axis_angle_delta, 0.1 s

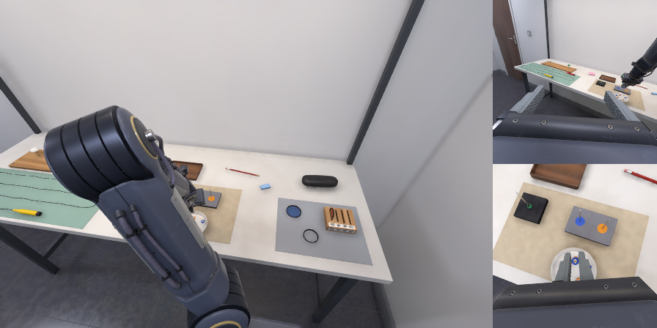R 258 -524 894, 20 -44 -87, -92 -39 -1, 13. L 382 32 1105, 47 -87 -13, -88 -47 -1, 110. Camera -17 -84 1509, 12 -74 -66, -99 -16 0

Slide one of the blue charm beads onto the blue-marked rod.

right position: 1.0 -3.9 1.6; rotation: -0.23 0.19 0.96 2.6; gripper: 0.8
left position: 0.1 0.1 -0.1
